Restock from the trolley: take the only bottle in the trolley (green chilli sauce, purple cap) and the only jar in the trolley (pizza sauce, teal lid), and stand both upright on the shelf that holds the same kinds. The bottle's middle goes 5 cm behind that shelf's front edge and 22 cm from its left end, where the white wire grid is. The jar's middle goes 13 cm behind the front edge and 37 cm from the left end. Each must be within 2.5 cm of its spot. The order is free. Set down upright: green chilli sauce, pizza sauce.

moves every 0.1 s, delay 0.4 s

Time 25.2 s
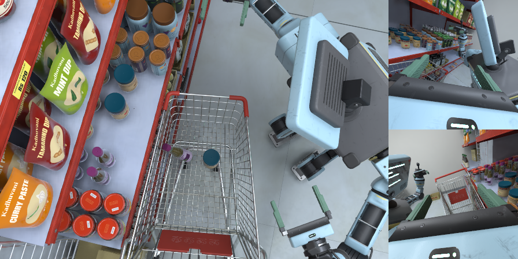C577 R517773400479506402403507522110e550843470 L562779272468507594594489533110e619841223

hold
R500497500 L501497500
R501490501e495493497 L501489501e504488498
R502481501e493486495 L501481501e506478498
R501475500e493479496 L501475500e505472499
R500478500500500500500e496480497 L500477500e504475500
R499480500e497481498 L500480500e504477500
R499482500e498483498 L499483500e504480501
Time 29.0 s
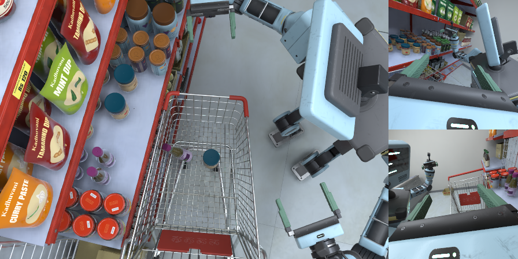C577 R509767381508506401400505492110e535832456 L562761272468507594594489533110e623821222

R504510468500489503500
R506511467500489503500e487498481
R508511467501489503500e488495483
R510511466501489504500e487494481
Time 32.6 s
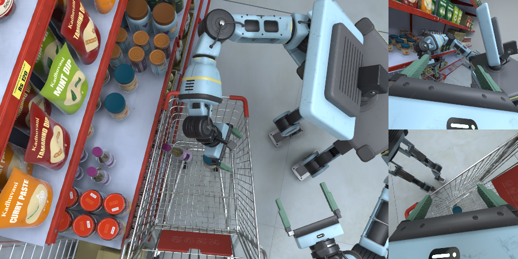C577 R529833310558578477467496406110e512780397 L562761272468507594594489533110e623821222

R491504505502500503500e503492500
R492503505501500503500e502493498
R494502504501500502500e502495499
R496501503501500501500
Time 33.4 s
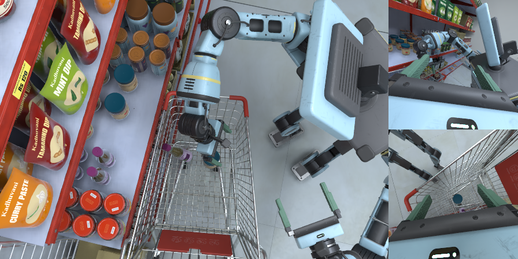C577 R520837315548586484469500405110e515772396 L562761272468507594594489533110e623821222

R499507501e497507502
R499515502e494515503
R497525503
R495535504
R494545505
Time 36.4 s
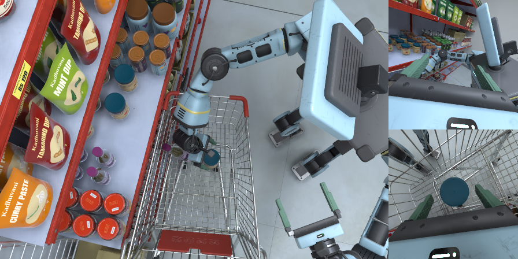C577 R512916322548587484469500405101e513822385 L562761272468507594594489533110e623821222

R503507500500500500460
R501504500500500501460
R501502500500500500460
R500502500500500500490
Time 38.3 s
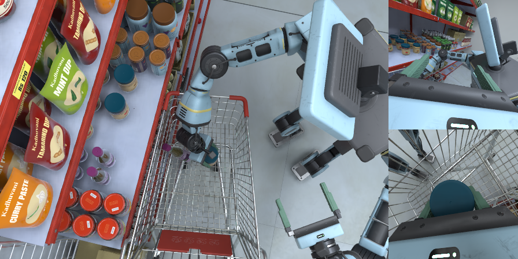C577 R513913321544587477454500411069e512818389 L562761272468507594594489533110e623821222

R491470502500518500500e499483521
R491471502500518500500e500483520
R490470502500518500500e502480520
R490470502500518500500e502484518
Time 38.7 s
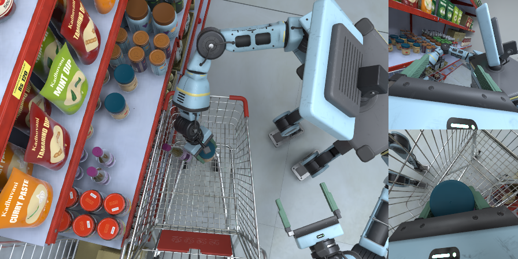C577 R508896321537586466433500426069e509806400 L562761272468507594594489533110e623821222

R489470501500518500500e503484518
R490473503500518500500e503487518
R489469502500518501500e504486517
R490470503500518500500e504488515
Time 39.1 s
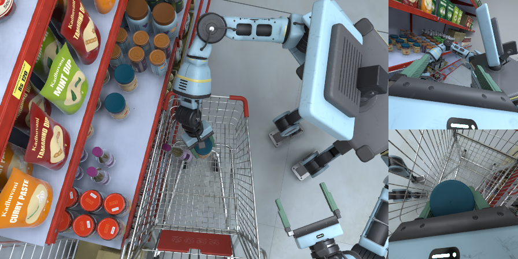C577 R504884322527587458415500447069e509797409 L562761272468507594594489533110e623821222

R489469502500519500500e505485514
R489471503500519500500e505487513
R490471503500518500500e505488511
R490470503500518500500e505489511
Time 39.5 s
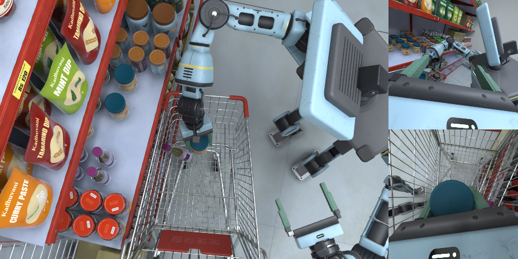C577 R500872323516586452405500468069e511791417 L562761272468507594594489533110e623821222

R490470504500518500500e504492508
R489470504500518500500e504493509
R489471503500518500500e503494505
R488473502500518500500
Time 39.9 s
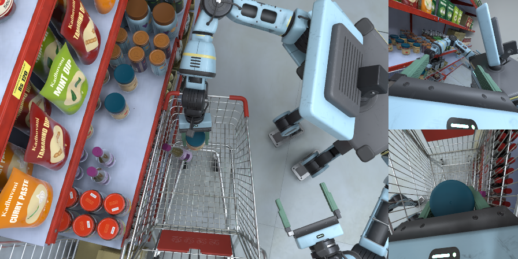C577 R495858325500586450400500499069e513785423 L562761272468507594594489533110e623821222

R486475500500519501500
R484479498500519501500e500492492
R482484495500518500500e498497489
R480489493500518500500
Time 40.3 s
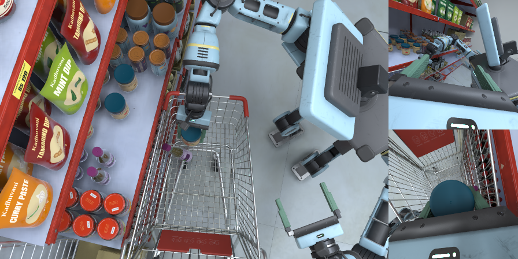C577 R491847326489587451403500523069e515782426 L562761272468507594594489533110e623821222

R478490492500518500500
R478490491500518501500
R478491491500518501500
R478491491500518501500
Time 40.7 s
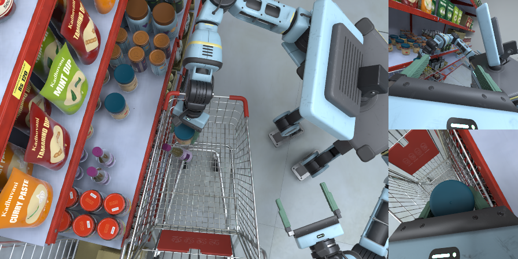C577 R483836326474587457415500552069e515779423 L562761272468507594594489533110e623821222

R478491491500518500500
R479491492500518500500
R482492493500516501500
R485493494500513501500
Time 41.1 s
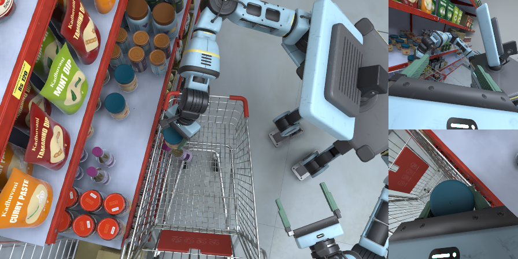C577 R474833322463587466432500574069e514776414 L562761272468507594594489533110e623821222

R489494496500509500500
R493496497500506500500
hold
R499499500500501501500
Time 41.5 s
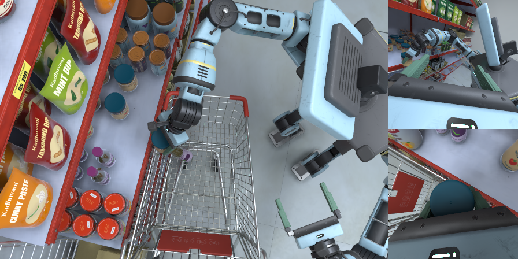C577 R465830319456587477454500589069e514774404 L562761272468507594594489533110e623821222

hold
hold
R495499501
R487500503500501500500
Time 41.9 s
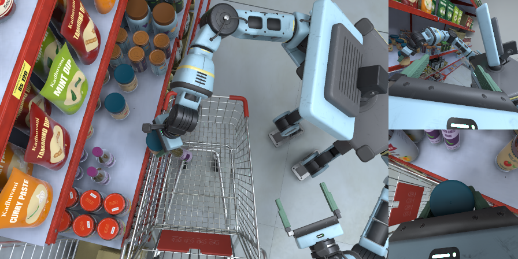C577 R461828317454587482463500593069e514774399 L562761272468507594594489533110e623821222

R476501505500502499500
R468502507500502500500e498507491
R462502508500502501500e498509489
R461502509499502500500e497512486
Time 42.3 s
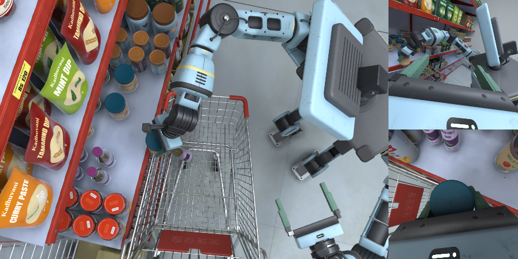C577 R460828318453586482464500593069e514774399 L562761272468507594594489533110e623821222

R460501509499503500500
R460502508500503501500
R463502507500502501500
R469504506500502501500
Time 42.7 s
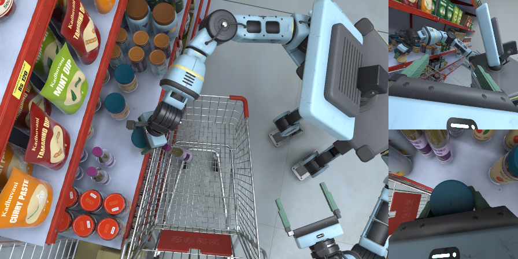C577 R449829320453587483466500594069e513778395 L562761272468507594594489533110e623821222

R478506505
R487508503
R494507501
R498505500
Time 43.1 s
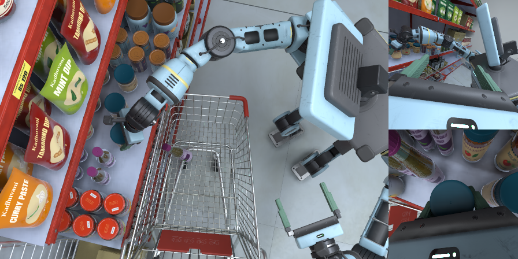C577 R430831324453587484470501595069e513785385 L562761272468507594594489533110e623821222

hold
R500501500500500500513
hold
hold
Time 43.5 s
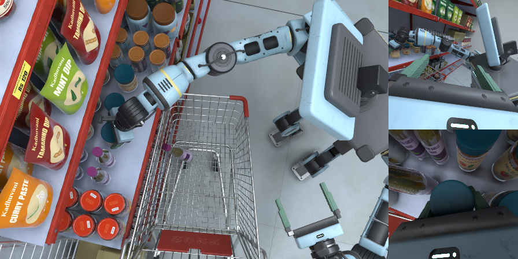C577 R423835326452586485471501596069e514791376 L562761272468507594594489533110e623821222

hold
hold
hold
R502496501
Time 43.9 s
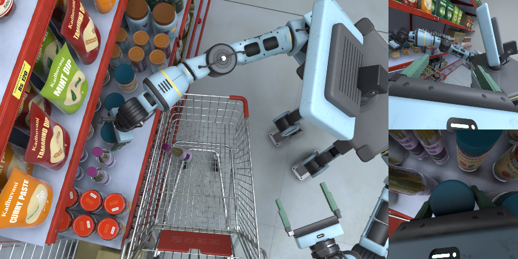C577 R423836326452586485471501596082e514792376 L562761272468507594594489533110e623821222

R504492502
R508485503
R514480504
R522477504
R530478503
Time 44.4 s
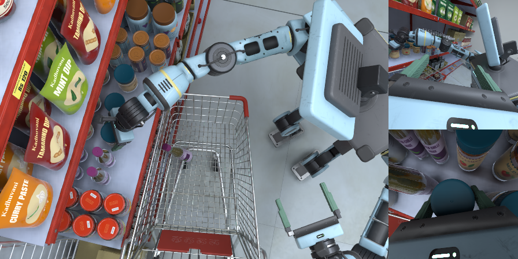C577 R423835326452586485471501596082e514791377 L562761272468507594594489533110e623821222

R538483502
R545488501
R550492500e506478529
R552493500500501499500
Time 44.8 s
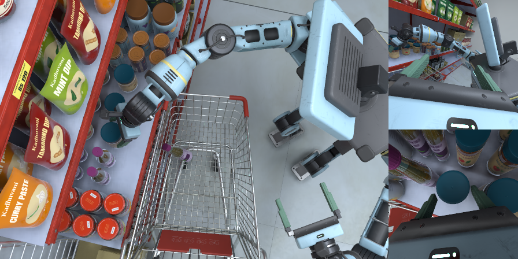C577 R431826328452586485471500596082e513783387 L562761272468507594594489533110e623821222

R552494499e505489520
R551496498500500499503e502497517
R546504498500501499500
R539513498500504500500
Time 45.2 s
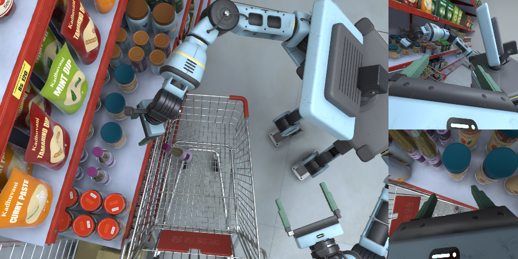C577 R451821328451586485471500596082e514773402 L562761272468507594594489533110e623821222

R530527497501506500500
R523538496502508500500
R517546496502509500500e495511481
R514549497502510500503e495513478
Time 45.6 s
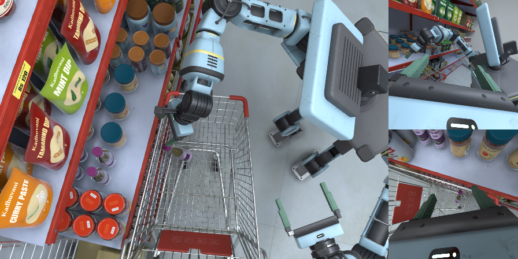C577 R472820327451586486473501596085e516769409 L562761272468507594594489533110e623821222

R511551498501510500500e495516477
R508552499501510501500
R505552500501509501500
R503552500501508501500
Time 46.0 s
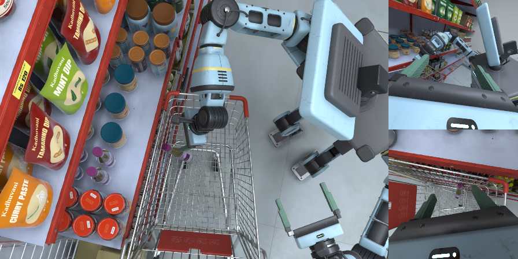C577 R481838325449586494485498599087e514772404 L562761272468507594594489533110e623821222

R501552501501508501500e497528478
R500552501501508500500e499528479
R500552502501508500500e500532479
R500553502502508501500e502534479
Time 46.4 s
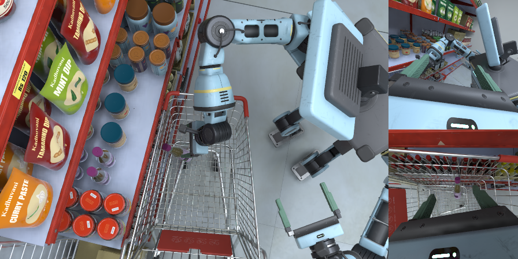C577 R484861325448586504500496600088e512781395 L562761272468507594594489533110e623821222

R500552501501508501500e504536479
R500551501501508501500e505544486
R500546502501507501500e506543490
R501540502501506501500
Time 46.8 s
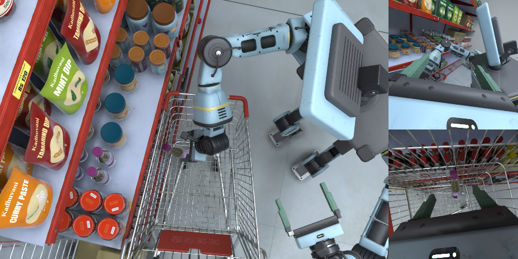C577 R484881325449585511512494599088e511795385 L562761272468507594594489533110e623821222

R500527500500504501500
R501517500500503500500
R500508500
R500503500
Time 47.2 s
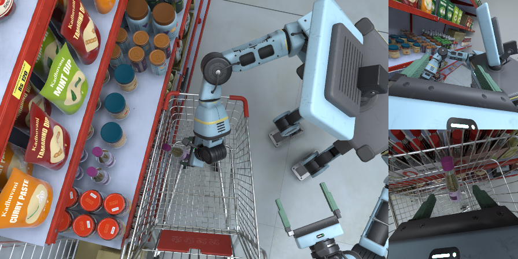C577 R484905326450584520525492596088e513812378 L562761272468507594594489533110e623821222

hold
hold
R498504501
R496510502
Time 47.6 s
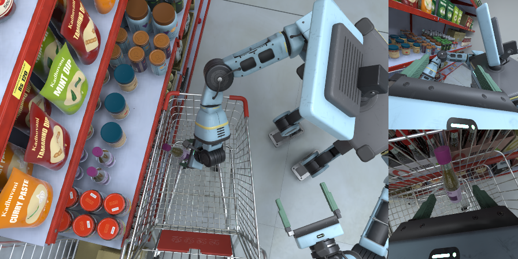C577 R484912326451584522529492595088e516819375 L562761272468507594594489533110e623821222

R493519503499500499500
R490526503499500499496
R490529504
R490528504499500500486
R491525504
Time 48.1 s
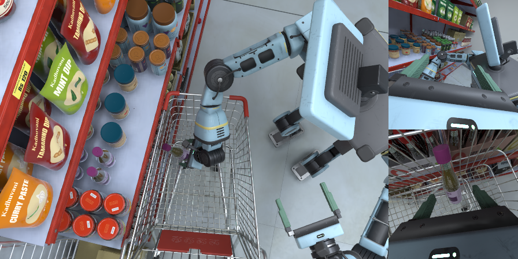C577 R484914327451584522529491595088e516821375 L562761272468507594594489533110e623821222

R493521503500500500495
R496514502
R498508501500500500460
R499504500499500500460
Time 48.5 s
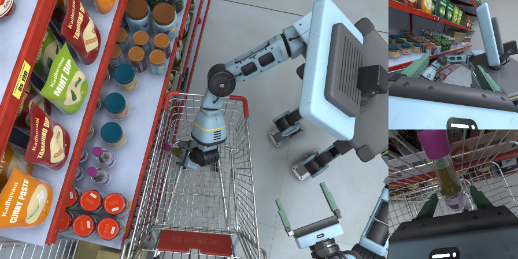C577 R479926329452585522529492595073e519830374 L562761272468507594594489533110e623821222

R499502500500500500460
R499501500500500500490
R499501500500500500490
R499501500500500500490
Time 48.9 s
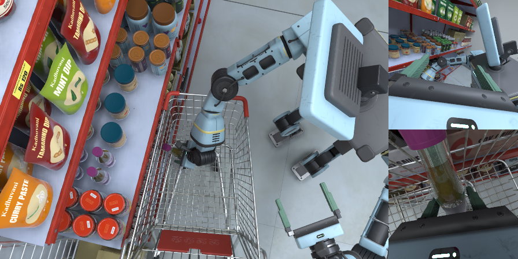C577 R477932330452585522529492595062e522835372 L562761272468507594594489533110e623821222

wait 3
R501495500500500501500
R503487499501500502500
R506474498501500504500
R510464496501499506500e488480509
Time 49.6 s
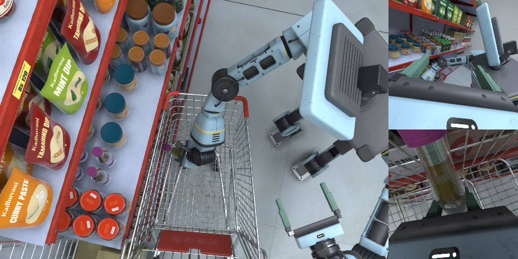C577 R477933330452585522530493595046e522835372 L562761272468507594594489533110e623821222

R510455495501499507500e488475510
R509450493500498507500e488470507
R504447491500495507500e489466506
R500448489500492507500e491467506
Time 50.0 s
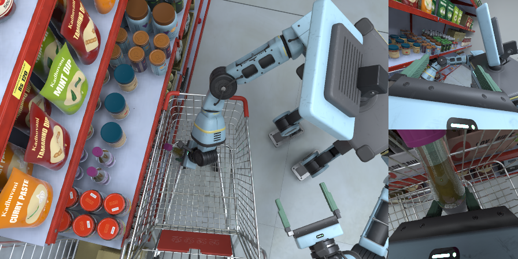C577 R479928329449583522529493595046e520831374 L562761272468507594594489533110e623821222

R494447487499490507500e492466508
R491447485498488506500e493466509
R489447484498487506500e495465510
R489447484498486507500
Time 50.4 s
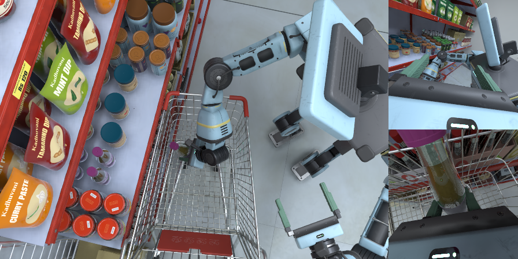C577 R482907326440577520525495597046e515819377 L562761272468507594594489533110e623821222

R490447484498486507500
R490448484498487506500
R490447484498487506500e500469513
R490447484498486507500e501471514
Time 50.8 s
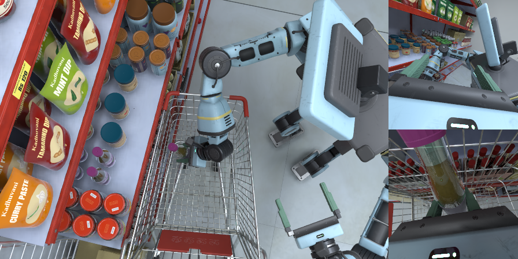C577 R479884320430571506508499600046e512804381 L562761272468507594594489533110e623821222

R490448483498486507500e502474514
R490451482498487506500e503477512
R487457477498487506500e503483507
R483462471497486506500e503488500
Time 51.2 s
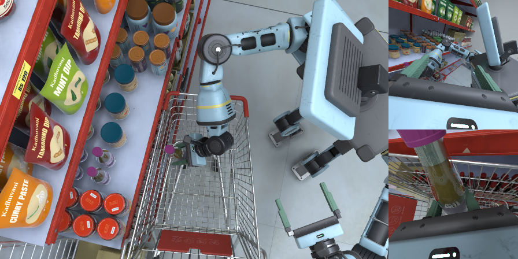C577 R474861313424564489488502599046e511791387 L562761272468507594594489533110e624820222

R478472465498486506500e503494491
R475479461498487507500e502503483
R477486462498488506500e502506481
R480490467498489505500e502507482
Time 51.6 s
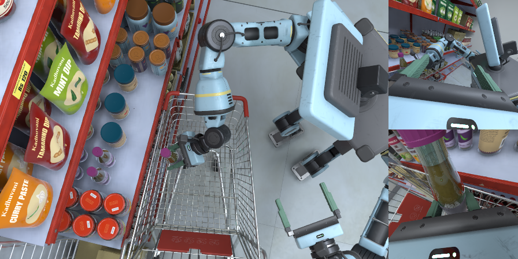C577 R469840305422556471467503594046e512782392 L562761272468507594594489533110e623821222

R485492475498492504500e502506485
R491496484499495502500
R496498492499498501500
hold
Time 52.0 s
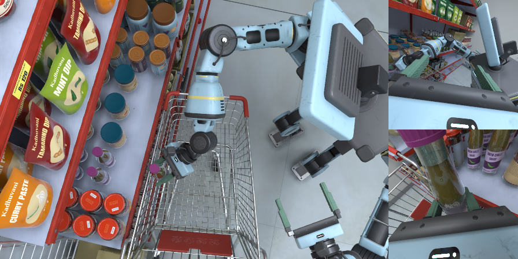C577 R459830289424548455449501586046e513781386 L562761272468507594594489533110e623821222

hold
hold
R495501502
R488502503500499500500
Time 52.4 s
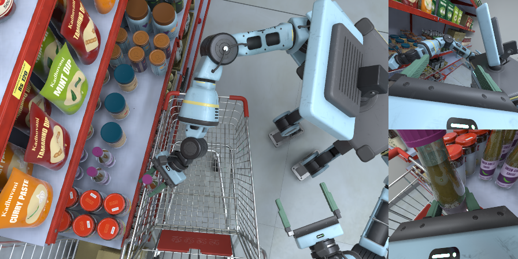C577 R454828281427544448442500582046e514783381 L562761272468507594594489533110e623821222

R479503504
R472504506500499501500
R468505506499499501500
R468506507499499501500e500509494
